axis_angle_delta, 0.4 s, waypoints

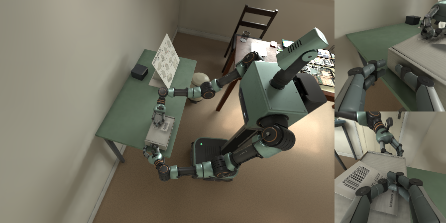R 617 23 895, 10 88 -47, 99 -2 16, 0, tips 0 -2 143, 12 1 145, -12 0 142. L 656 178 854, 50 -75 -42, -83 -55 0, 19, tips 0 19 146, 12 -17 146, -12 -17 147. Base. Camera 554 547 1906, 0 -54 -84, -100 -7 5

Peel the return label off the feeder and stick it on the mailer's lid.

right position: -0.2 0.1 0.2; rotation: 0.04 0.99 0.12 0.6; thumb: 0.0 1.4 -0.8; index: 0.0 -1.1 -0.5; middle: 0.0 -0.6 -0.1
left position: -0.1 -0.3 -0.3; rotation: -0.23 0.95 -0.22 0.2; gripper: 2.9; thumb: 0.0 1.0 0.2; index: 0.0 0.0 0.0; middle: 0.0 0.0 0.0
